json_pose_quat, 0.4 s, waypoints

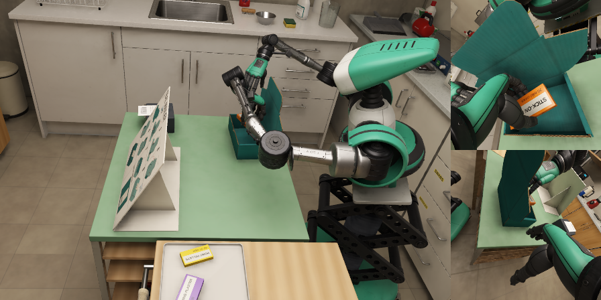R 522 -296 917, 0 0 -100, 26 96 0, 96, tips 15 -12 123, 21 106 124, 4 106 125, -12 107 122, -28 104 102. L 492 -51 913, 1 1 -100, 76 65 2, 50, tips 14 -6 124, 20 -70 125, 4 -70 125, -13 -70 122, -27 -66 109. Base. Camera 365 1183 1683, 14 -79 -60, -97 -24 9
{"right": {"position": [0.522, -0.296, 0.917], "rotation": [0.001, -0.134, -0.991, 0.000], "gripper": 0.096, "thumb": [0.015, -0.012, 0.123], "index": [0.021, 0.106, 0.124], "middle": [0.004, 0.106, 0.125], "ring": [-0.012, 0.107, 0.122], "little": [-0.028, 0.104, 0.102]}, "left": {"position": [0.492, -0.051, 0.913], "rotation": [0.005, 0.418, 0.909, 0.006], "gripper": 0.050, "thumb": [0.014, -0.006, 0.124], "index": [0.020, -0.070, 0.125], "middle": [0.004, -0.070, 0.125], "ring": [-0.013, -0.070, 0.122], "little": [-0.027, -0.066, 0.109]}, "base": [0.000, 0.000, 0.000]}

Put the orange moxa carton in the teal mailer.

{"right": {"thumb": [0.016, -0.012, 0.123]}, "left": {"position": [0.496, -0.052, 0.842], "rotation": [0.005, 0.417, 0.909, 0.006], "gripper": 0.035, "thumb": [0.013, -0.027, 0.122], "index": [0.020, -0.062, 0.123], "middle": [0.005, -0.063, 0.123], "ring": [-0.012, -0.066, 0.121]}}
